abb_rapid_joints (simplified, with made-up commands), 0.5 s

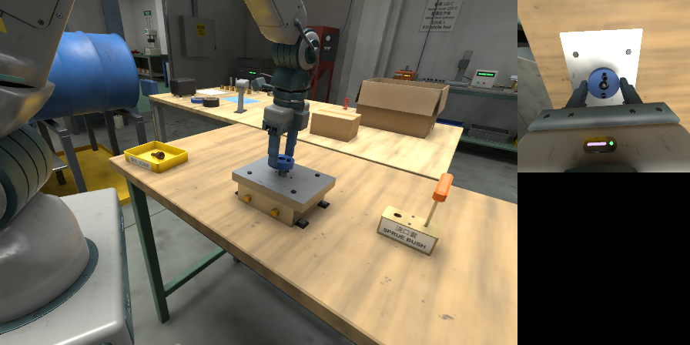R joints 11 25 25 110 -8 47 -97, 520 89 115, 0 7 -100, 91 41 3, 59. Torso joints 511. Base. Camera 215 -352 342, 43 78 -46, 88 -47 4
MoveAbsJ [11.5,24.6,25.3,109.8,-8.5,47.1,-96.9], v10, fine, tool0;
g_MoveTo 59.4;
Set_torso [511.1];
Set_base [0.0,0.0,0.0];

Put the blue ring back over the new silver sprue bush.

MoveAbsJ [14.5,23.4,26.9,112.4,-8.7,42.5,-103.6], v30, fine, tool0;
g_MoveTo 49.2;
Set_base [-0.3,0.0,0.0];
